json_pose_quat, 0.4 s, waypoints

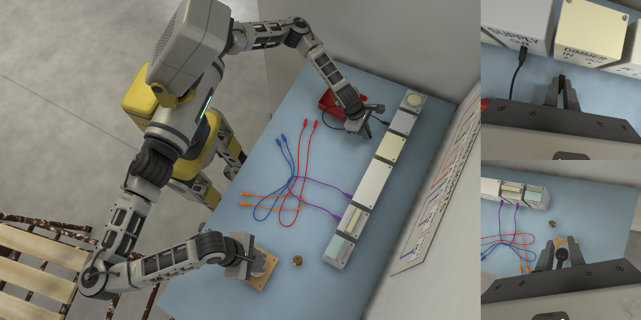R 391 -332 269, 44 12 -89, 26 -97 0, 27. L 561 242 50, 46 -7 -88, -16 -99 0, 11. Base. Camera 525 -426 1274, -27 32 -91, 92 37 -14
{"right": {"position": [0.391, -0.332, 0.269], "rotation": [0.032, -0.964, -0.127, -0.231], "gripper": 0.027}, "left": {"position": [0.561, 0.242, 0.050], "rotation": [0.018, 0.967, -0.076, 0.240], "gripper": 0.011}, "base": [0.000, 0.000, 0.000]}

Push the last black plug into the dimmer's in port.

{"right": {"position": [0.391, -0.332, 0.268]}, "left": {"position": [0.591, 0.237, 0.045], "rotation": [0.019, 0.967, -0.081, 0.241], "gripper": 0.000}, "base": [0.000, 0.000, -0.001]}
